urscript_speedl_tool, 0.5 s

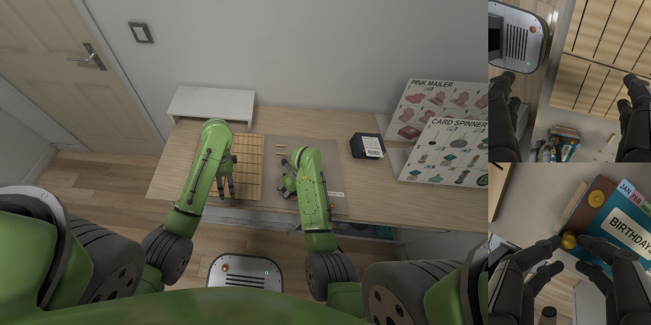R 189 750 311, 0 100 0, 88 0 48, 16, tips 18 -16 147, 18 16 147, -18 15 147, -18 -16 146. L -72 649 324, 0 100 0, -16 0 99, 126, tips 18 74 147, 18 -75 147, -18 -74 147, -18 74 147. Base. Camera 816, 0 86 52, 100 0 0

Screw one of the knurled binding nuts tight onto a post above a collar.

speedl(in_tool([0.010, -0.025, 0.001, -0.01, 0.01, 1.46]), a=5) # right
rq_move(255) # right
set_thumb([0.000, 0.035, -0.018]) # right
set_index([0.000, -0.049, -0.026]) # right
set_middle([0.000, -0.047, -0.023]) # right
set_ring([0.000, 0.046, -0.021]) # right
speedl(in_tool([0.000, 0.000, 0.000, 0.00, 0.00, 0.00]), a=5) # left
rq_move(0) # left
set_thumb([0.000, 0.000, 0.000]) # left
set_index([0.000, 0.000, 0.000]) # left
set_middle([0.000, 0.000, 0.000]) # left
set_ring([0.000, 0.000, 0.000]) # left
set_base([0.000, 0.000, 0.000])
